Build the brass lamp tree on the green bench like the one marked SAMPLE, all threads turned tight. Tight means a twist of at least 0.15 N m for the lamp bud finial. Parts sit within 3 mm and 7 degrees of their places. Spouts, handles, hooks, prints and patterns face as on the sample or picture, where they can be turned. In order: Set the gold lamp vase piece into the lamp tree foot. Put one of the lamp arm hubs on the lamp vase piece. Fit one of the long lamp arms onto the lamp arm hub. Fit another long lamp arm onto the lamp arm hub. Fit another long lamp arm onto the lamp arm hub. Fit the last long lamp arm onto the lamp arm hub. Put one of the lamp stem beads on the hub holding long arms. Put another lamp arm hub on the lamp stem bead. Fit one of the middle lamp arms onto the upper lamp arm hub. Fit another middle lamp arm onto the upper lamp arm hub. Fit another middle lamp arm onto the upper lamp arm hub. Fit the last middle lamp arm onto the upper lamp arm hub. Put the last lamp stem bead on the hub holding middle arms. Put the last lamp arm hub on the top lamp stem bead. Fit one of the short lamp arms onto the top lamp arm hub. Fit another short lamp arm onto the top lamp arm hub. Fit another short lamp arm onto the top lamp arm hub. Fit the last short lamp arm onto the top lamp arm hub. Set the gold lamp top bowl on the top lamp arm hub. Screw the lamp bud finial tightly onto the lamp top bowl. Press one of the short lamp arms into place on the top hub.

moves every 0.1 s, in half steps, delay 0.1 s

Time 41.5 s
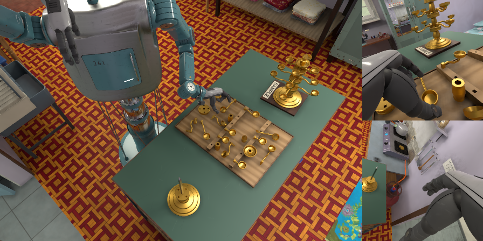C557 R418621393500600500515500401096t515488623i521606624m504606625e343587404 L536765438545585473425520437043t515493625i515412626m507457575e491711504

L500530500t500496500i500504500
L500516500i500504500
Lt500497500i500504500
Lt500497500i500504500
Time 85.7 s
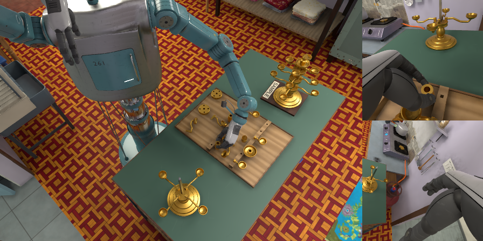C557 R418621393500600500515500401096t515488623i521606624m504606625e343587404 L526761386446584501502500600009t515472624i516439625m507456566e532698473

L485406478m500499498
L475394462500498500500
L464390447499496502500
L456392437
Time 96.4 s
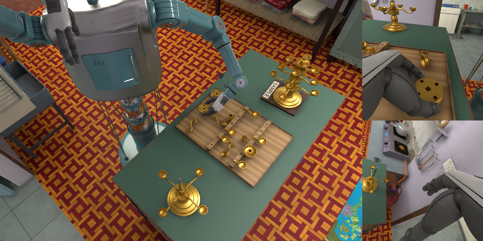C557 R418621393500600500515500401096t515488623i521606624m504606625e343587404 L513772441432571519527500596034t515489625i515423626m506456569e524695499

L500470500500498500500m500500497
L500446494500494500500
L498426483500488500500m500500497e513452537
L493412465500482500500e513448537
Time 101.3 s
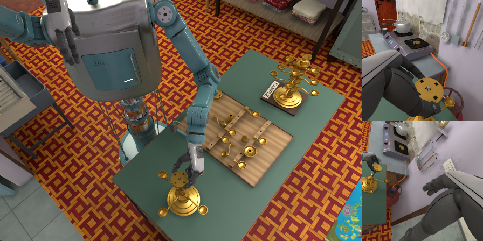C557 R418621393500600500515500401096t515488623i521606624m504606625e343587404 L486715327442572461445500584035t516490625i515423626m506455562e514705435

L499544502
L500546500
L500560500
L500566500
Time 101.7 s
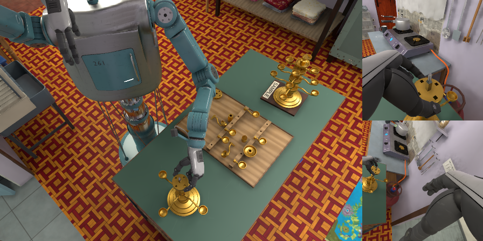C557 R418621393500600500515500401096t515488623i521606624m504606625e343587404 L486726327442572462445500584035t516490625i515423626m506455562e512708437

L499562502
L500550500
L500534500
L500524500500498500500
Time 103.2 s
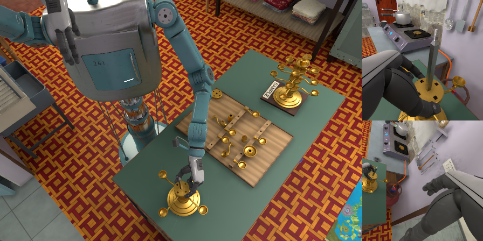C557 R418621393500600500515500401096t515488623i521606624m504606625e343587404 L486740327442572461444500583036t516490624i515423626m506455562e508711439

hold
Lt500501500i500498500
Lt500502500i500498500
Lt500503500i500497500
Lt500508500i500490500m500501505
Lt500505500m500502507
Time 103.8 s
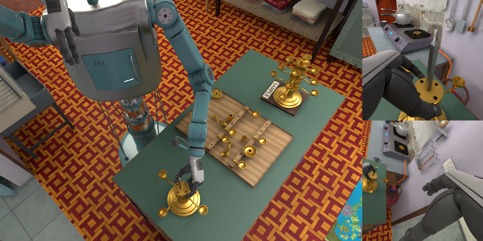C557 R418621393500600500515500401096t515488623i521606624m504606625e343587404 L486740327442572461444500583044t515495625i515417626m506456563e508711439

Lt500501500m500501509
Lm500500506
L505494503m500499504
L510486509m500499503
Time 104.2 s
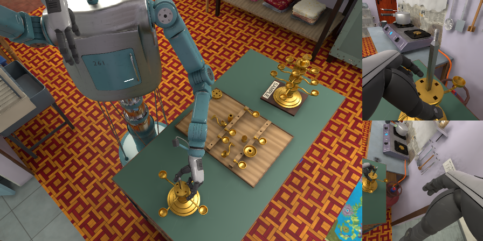C557 R418621393500600500515500401096t515488623i521606624m504606625e343587404 L487740328442572461444500583048t515497625i515411626m506457572e509711439

L519478515501502496500m500500502
L526470521504504493500
L533470531508506484500
L536476544510508476500
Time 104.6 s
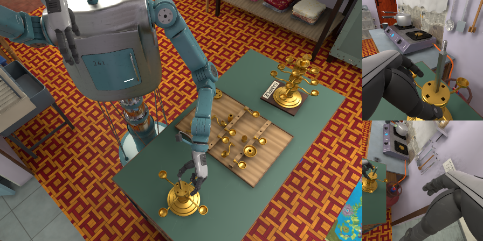C557 R418621393500600500515500401096t515488623i521606624m504606625e343587404 L492735332446576464446501584048t515496625i515411626m506457574e515708442

L538490560515512465500e553472528
L538502568518516455500e554470533
L533514571518518447500e546472531
L529524572517520442500
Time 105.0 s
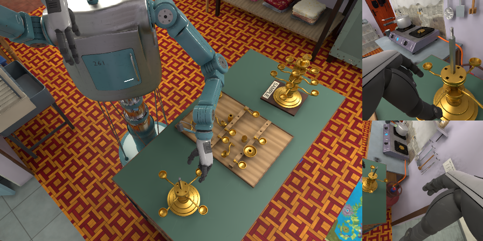C557 R418621393500600500515500401096t515488623i521606624m504606625e343587404 L501735346470593478456507590048t515496625i515411626m506457574e525703449

L527532569516520438500
L526536567514520438500
L526542567512520437500
L527548565508520436500
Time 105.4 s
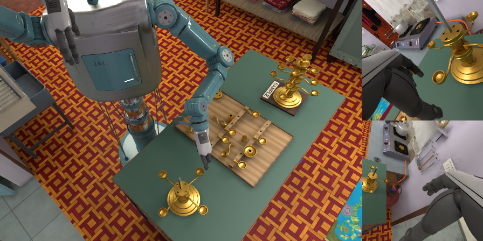C557 R418621393500600500515500401096t515488623i521606624m504606625e343587404 L508743361512599489475514596048t515496625i515411626m506457574e529700456

L527552563506520436500
L528556559503518439500
L530558551500516444500
L532558545498514452500e494506530
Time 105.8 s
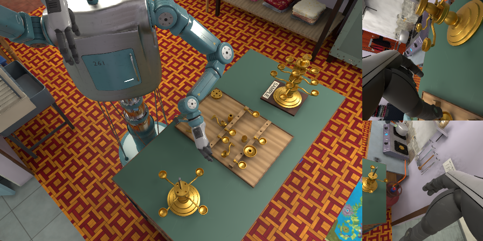C557 R418621393500600500515500401096t515488623i521606624m504606625e343587404 L516754373552585487495518598048t515496625i515411626m506457574e529701464

L532552535498512460500
L533546523498510468500
L528538511497508479500
L524530504498506485500
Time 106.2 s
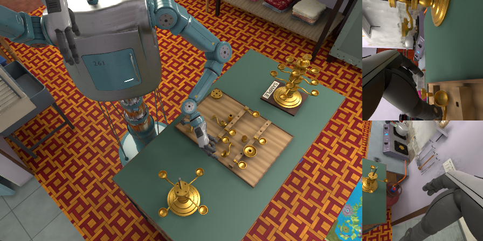C557 R418621393500600500515500401096t515488623i521606624m504606625e343587404 L523763378569570481507520598048t515496625i515411626m506457574e528702468

L516518500498502491500
L506508500
hold
hold
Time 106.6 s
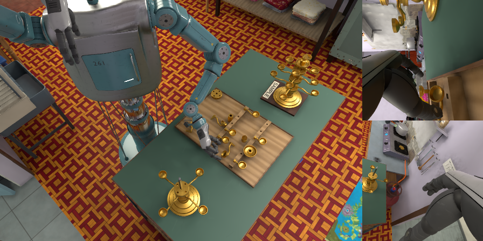C557 R418621393500600500515500401096t515488623i521606624m504606625e343587404 L525765379571567479509520598048t515496625i515411626m506457574e527703468

L514514495502500501500t500498500i500502500
L527528491503500503500t500496500i500504500
L529528491i500504500
L522520493t500496500i500504500
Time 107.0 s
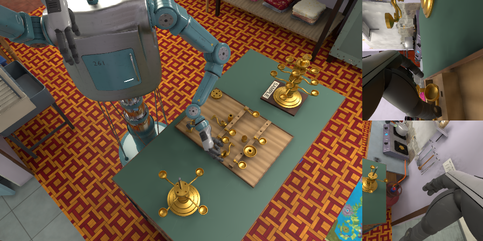C557 R418621393500600500515500401096t515488623i521606624m504606625e343587404 L530770377571568481509519598043t515494625i515414626m506457574e527703466

L511512497t500497500i500504500
Lt500497500i500504500
Lt501497500i500504500
Lt501497500i500505500
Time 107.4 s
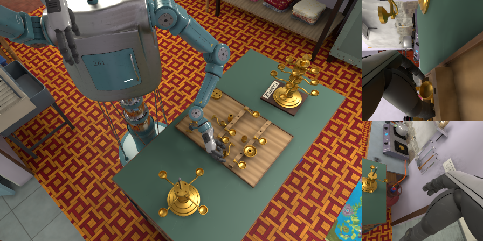C557 R418621393500600500515500401096t515488623i521606624m504606625e343587404 L531771377571568481509519598038t514491624i515419626m506457574e527704466

Lt501496500i500505500
Lt501496500i500505500
Lt501496500i500505500
Lt501496500i500505500
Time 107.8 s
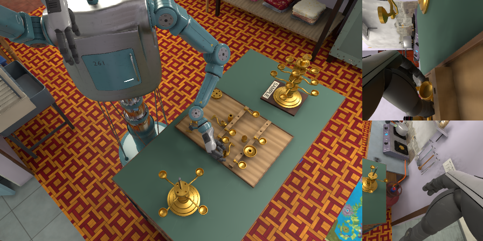C557 R418621393500600500515500401096t515488623i521606624m504606625e343587404 L531771377571568481509519598031t515487624i515425626m506457574e527704466

Lt501496500i500506500
Lt500496500i499506500
Lt500496500i500506500
Lt500495500i500506500
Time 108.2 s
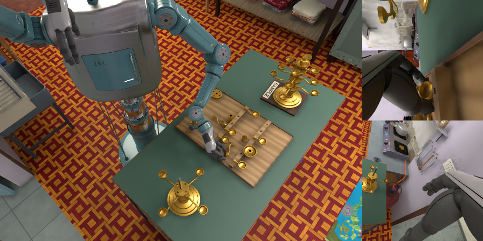C557 R418621393500600500515500401096t515488623i521606624m504606625e343587404 L531771377571568481509519598023t515482624i515431626m506457574e527704466

Lt500495500i500507500
Lt500495500i500501500
Lt500497500i500505499
Lt501490498i502512496m500500498
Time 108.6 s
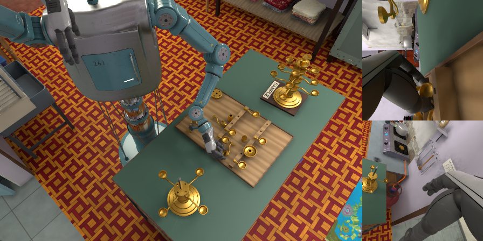C557 R418621393500600500515500401096t515488623i521606624m504606625e343587404 L531771377571568481509519598019t515479625i515433626m506457574e527704466

Lt501484496i503519494m500500497
L500490500t501481495i503519493m500500497
L502472499t502480495i503519494m500500497
L504452486501500504500t501480495m500500497
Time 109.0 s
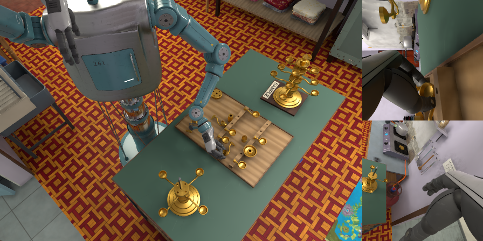C557 R418621393500600500515500401096t515488623i521606624m504606625e343587404 L531769377571568481509519598017t515479624i516436625m506457571e528703466

L504438470502502509500t501481495m500500497
L499430448505504514500m500500497
L491426430506504516500e523470452
L481424414507504520500m500500497
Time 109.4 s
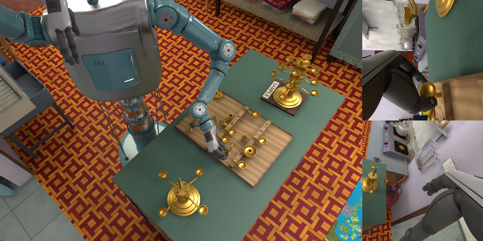C557 R418621393500600500515500401096t515488623i521606624m504606625e343587404 L530755367564575481509517598017t515478624i516436626m506456567e533697461

L470428408508506525500
L461436403509508529500m500500497
L455440402509508529500
L450444400508508531500
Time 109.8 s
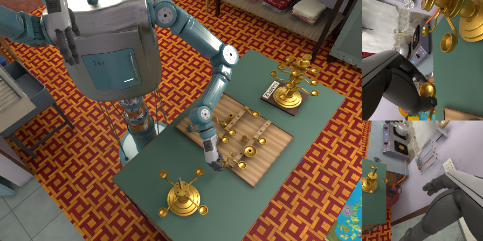C557 R418621393500600500515500401096t515488623i521606624m504606625e343587404 L522742347548586484511512599017t515478624i516436626m506456564e532694445

L445448403510508532500t502481496m500499499
L440452404512508532500
L433454406513508530500
L428458411511506530500
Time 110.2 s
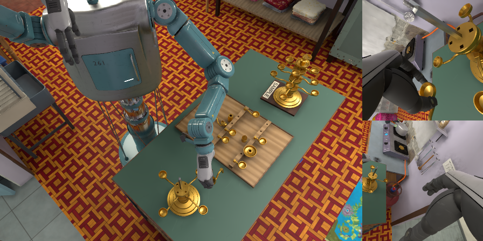C557 R418621393500600500515500401096t515488623i521606624m504606625e343587404 L509732327526596490514506599017t515478624i516436626m506455563e523690424

L423462416509506527500
L417464423510506525500
L412468432509506521500
L410474450508504519500
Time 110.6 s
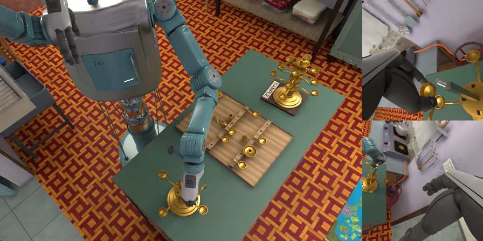C557 R418621393500600500515500401096t515488623i521606624m504606625e343587404 L491724311508600497518501598017t515478624i516436626m506455563e507682406

L412484473505504514500
L424496499504502509500
L439508519
L460518527
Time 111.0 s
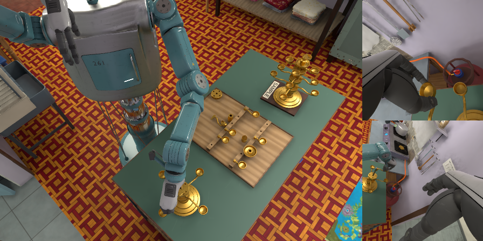C557 R418621393500600500515500401096t515488623i521606624m504606625e343587404 L474723309500600500520500598017t515478624i516436626m506455563e499681402

L480524520
L494522509
hold
L500502500
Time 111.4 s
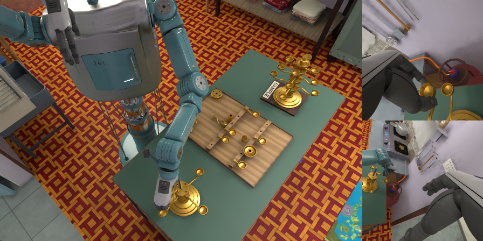C557 R418621393500600500515500401096t515488623i521606624m504606625e343587404 L471727312500600500519500598017t515478624i516436626m506455563e499685404

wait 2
L498502499501500498500
L495504497501498496500
L493506496499498496500
L497508497
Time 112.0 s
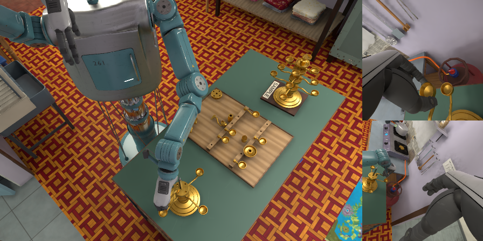C557 R418621393500600500515500401096t515488623i521606624m504606625e343587404 L471728311502600501519499598017t515478624i516436626m506455563e498685403

L500512500
L502512501
L501512502
L500512500
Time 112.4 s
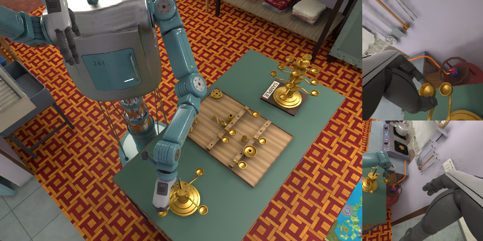C557 R418621393500600500515500401096t515488623i521606624m504606625e343587404 L471730311503600500519500598017t516478624i516436626m506455563e497686404

L500512500
L500510500
L500508500
hold
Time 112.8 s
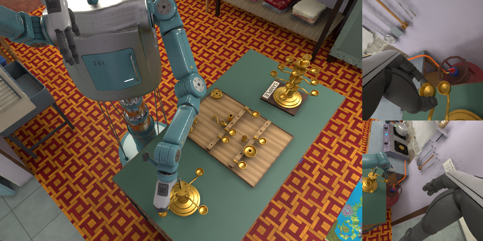C557 R418621393500600500515500401096t515488623i521606624m504606625e343587404 L471732311503600500518500598017t516478624i516436626m506455563e497686404

hold
hold
Lt501490498i500510497
Lt500499500i500501500
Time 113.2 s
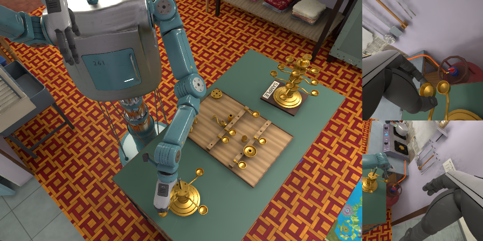C557 R418621393500600500515500401096t515488623i521606624m504606625e343587404 L471733311503600500519500598018t516479624i516436626m506455563e497686404

Lt500501500i500499500
Lt500501500i501498500
Lt500502500i501498500
Lt500503500i500498500
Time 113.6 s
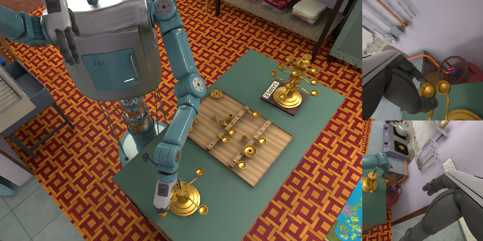C557 R418621393500600500515500401096t515488623i521606624m504606625e343587404 L471733311503600500519500598021t515480624i516433626m506455563e497686404

Lt500507500i500489500m500501504
Lt500511500i500485500m500500506
Lt500507500i500488500m500500506
Lt500503500m500500506
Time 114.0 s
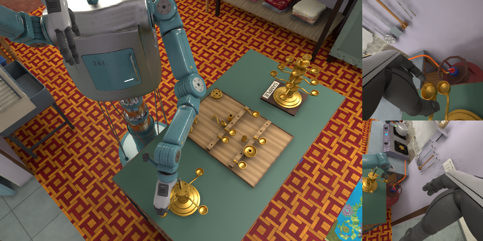C557 R418621393500600500515500401096t515488623i521606624m504606625e343587404 L471733311503600500519500598037t515490625i516419626m506456568e497686404

Lt500499500i499498500m500501505
hold
L500494500m500500502
L500482500e509490496
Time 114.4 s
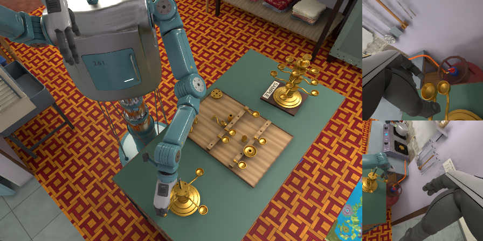C557 R418621393500600500515500401096t515488623i521606624m504606625e343587404 L471732311503600500519500598036t515489625i515418626m506457573e497686404

L496474514502498501500
L492476537503498503500
L490484563504500507500
L490492586507500512500
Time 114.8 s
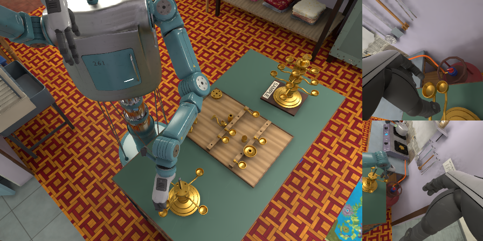C557 R418621393500600500515500401096t515488623i521606624m504606625e343587404 L469728318500600501518498598037t515489625i515417626m506456574e503688407

L492502603508498517500
L497508615511498520500
L503514623513500520500
L511516623515500522500
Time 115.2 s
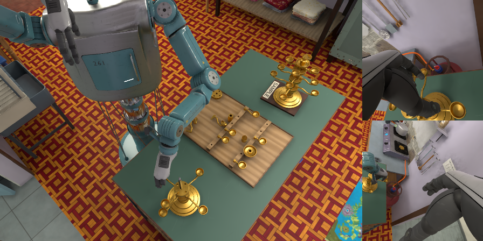C557 R418621393500600500515500401096t515488623i521606624m504606625e343587404 L468729342488599508517494598037t515489625i515417626m506456574e515696423

L518520622514498524500e566514598
L524524622516498527500
L528526621515498529500
L535528619517498529500
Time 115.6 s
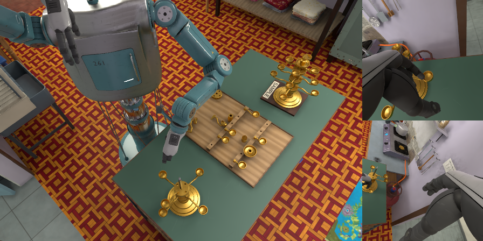C557 R418621393500600500515500401096t515488623i521606624m504606625e343587404 L472733368470594517518488598037t515489625i515417626m506456574e528698445

L542530616517498529500
L547532613515498529500
L550534610514498526500
L555538605514498524500
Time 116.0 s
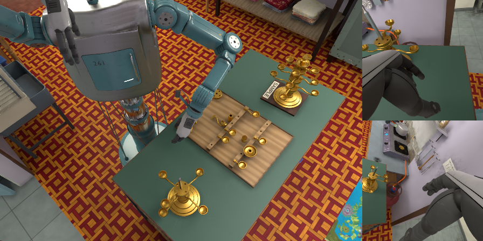C557 R418621393500600500515500401096t515488623i521606624m504606625e343587404 L481739392452584526520481596037t515489625i515417626m506456574e540687468

L561544601514498524500
L564548595512498524500e515446560
L560550586511498520500e499478551
L555552574508500517500e487506542
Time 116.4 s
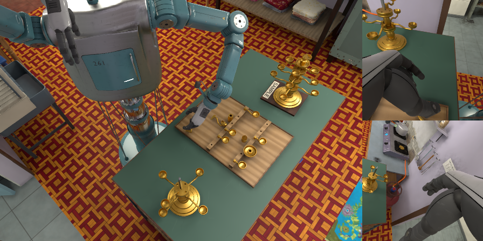C557 R418621393500600500515500401096t515488623i521606624m504606625e343587404 L494748412439572532521476595037t515489625i515417626m506456574e544676482

L545554557507500512500
L535554540506500510500
L522548526504502507500
L513540514503502505500
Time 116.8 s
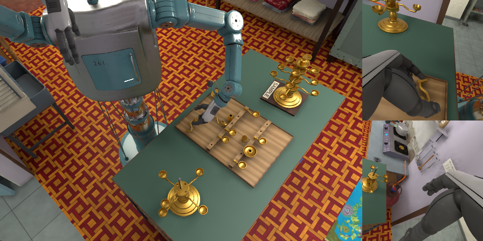C557 R418621393500600500515500401096t515488623i521606624m504606625e343587404 L501759421433566535523474594037t515489625i515417626m506456574e539682486

L505528505
hold
hold
L500500500
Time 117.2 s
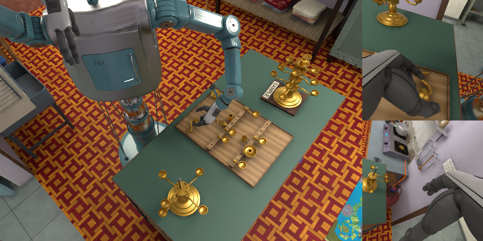C557 R418621393500600500515500401096t515488623i521606624m504606625e343587404 L502762422433565535524474594037t515489625i515417626m506456574e538685486

hold
L502504501t500498500
L501520502492500498500t500496500i500503500
L501538502484500498500t500496500
L499540502488500499500t500496500i500504500
